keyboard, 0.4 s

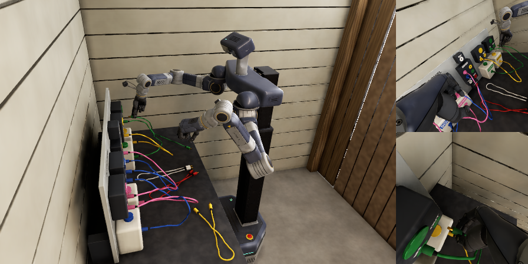R -372 784 1517, -18 86 -48, -21 44 87, 8, tips 15 35 124, 24 59 126, 7 58 125, -10 43 56, -22 42 51. L -37 627 1011, -17 96 21, 96 22 -20, 12, tips 15 -28 124, 16 -66 125, 6 -44 75, -10 -40 66, -21 -39 59. Base. Camera 1014, 1 51 86, 100 -2 0

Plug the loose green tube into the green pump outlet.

R> a12 s3 i1 e1 l3 x8 L> x1
